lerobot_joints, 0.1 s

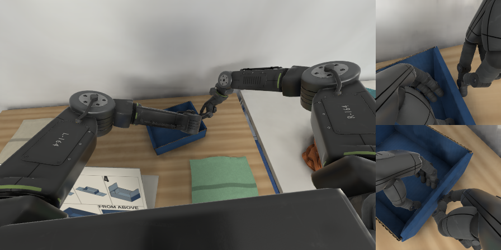R joints 85 33 -117 73 121 -56 9, 500 -146 90, -69 10 -72, 68 44 -58, 0, tips 28 66 79, 24 92 102, 5 34 54, -9 31 50, -18 32 46. L joints 74 5 -115 86 30 -67 139, 517 -80 57, 12 -35 -93, -92 -40 3, 34, tips 13 -16 104, 18 -63 105, 3 -64 105, -10 -64 102, -23 -66 92. Torso joints 772. Base. Head -6 57. Camera 124 -8 648, 53 -5 -84, -10 -99 0
{"right_j1.pos": 85.0, "right_j2.pos": 32.8, "right_j3.pos": -117.4, "right_j4.pos": 72.5, "right_j5.pos": 120.6, "right_j6.pos": -55.8, "right_j7.pos": 8.9, "right_grip.pos": 0, "right_thumb_x.pos": 27.6, "right_thumb_y.pos": 65.6, "right_thumb_z.pos": 79.2, "right_index_x.pos": 23.9, "right_index_y.pos": 92.2, "right_index_z.pos": 101.6, "right_middle_x.pos": 4.8, "right_middle_y.pos": 34.1, "right_middle_z.pos": 53.7, "right_ring_x.pos": -8.8, "right_ring_y.pos": 31.2, "right_ring_z.pos": 49.8, "right_little_x.pos": -18.3, "right_little_y.pos": 31.6, "right_little_z.pos": 45.6, "left_j1.pos": 74.4, "left_j2.pos": 5.0, "left_j3.pos": -114.9, "left_j4.pos": 86.2, "left_j5.pos": 29.8, "left_j6.pos": -67.2, "left_j7.pos": 138.8, "left_grip.pos": 42, "left_thumb_x.pos": 12.7, "left_thumb_y.pos": -16.5, "left_thumb_z.pos": 103.5, "left_index_x.pos": 17.7, "left_index_y.pos": -62.8, "left_index_z.pos": 105.1, "left_middle_x.pos": 3.0, "left_middle_y.pos": -63.7, "left_middle_z.pos": 105.2, "left_ring_x.pos": -10.4, "left_ring_y.pos": -63.8, "left_ring_z.pos": 102.2, "left_little_x.pos": -23.5, "left_little_y.pos": -65.7, "left_little_z.pos": 92.2, "t1.pos": 771.9, "forward.pos": 0.0, "left.pos": 0.0, "turn_left.pos": 0.0, "pan.pos": -5.8, "tilt.pos": 57.3}

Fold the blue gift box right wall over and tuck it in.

{"right_j1.pos": 84.4, "right_j2.pos": 32.4, "right_j3.pos": -116.7, "right_j4.pos": 72.2, "right_j5.pos": 121.5, "right_j6.pos": -56.3, "right_j7.pos": 7.1, "right_grip.pos": 0, "right_thumb_x.pos": 27.6, "right_thumb_y.pos": 65.1, "right_thumb_z.pos": 79.3, "right_index_x.pos": 41.1, "right_index_y.pos": 96.4, "right_index_z.pos": 97.0, "right_middle_x.pos": 4.7, "right_middle_y.pos": 34.1, "right_middle_z.pos": 53.9, "right_ring_x.pos": -8.8, "right_ring_y.pos": 31.3, "right_ring_z.pos": 49.5, "right_little_x.pos": -18.0, "right_little_y.pos": 31.2, "right_little_z.pos": 46.2, "left_j1.pos": 74.7, "left_j2.pos": 6.3, "left_j3.pos": -115.8, "left_j4.pos": 88.2, "left_j5.pos": 28.4, "left_j6.pos": -66.3, "left_j7.pos": 141.2, "left_grip.pos": 45, "left_thumb_x.pos": 25.3, "left_thumb_y.pos": -13.7, "left_thumb_z.pos": 103.7, "left_index_x.pos": 19.4, "left_index_y.pos": -60.3, "left_index_z.pos": 105.0, "left_middle_x.pos": 2.9, "left_middle_y.pos": -63.7, "left_middle_z.pos": 105.1, "left_ring_x.pos": -10.5, "left_ring_y.pos": -64.4, "left_ring_z.pos": 102.5, "left_little_x.pos": -23.3, "left_little_y.pos": -65.0, "left_little_z.pos": 91.9, "t1.pos": 772.2, "forward.pos": -0.1, "left.pos": 0.1, "turn_left.pos": 0.0, "pan.pos": -5.7, "tilt.pos": 57.3}
